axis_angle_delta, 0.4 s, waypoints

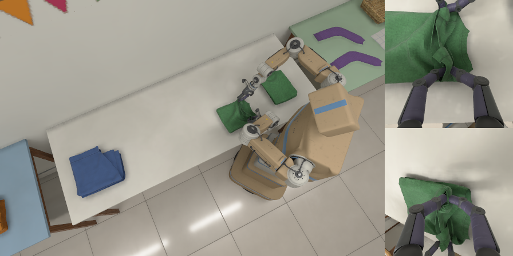R 441 -163 45, 23 32 -92, -53 -75 -40, 1, tips 0 -11 145, 0 7 143. L 315 -72 45, 44 -32 -84, -58 -82 0, 0, tips 0 9 143, 0 -8 144. Base. Camera 365 613 1512, 18 -28 -94, -88 -48 -2

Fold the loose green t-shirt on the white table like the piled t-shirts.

right position: 0.0 -0.1 0.1; rotation: -0.79 0.61 0.02 3.2; gripper: 5.2; thumb: 0.0 -2.2 0.1; index: 0.0 2.6 0.3
left position: -0.1 -0.2 0.1; rotation: -0.79 -0.60 -0.12 0.1; gripper: 5.0; thumb: 0.0 2.3 0.3; index: 0.0 -2.5 0.3
base: 0.0 0.0 0.0
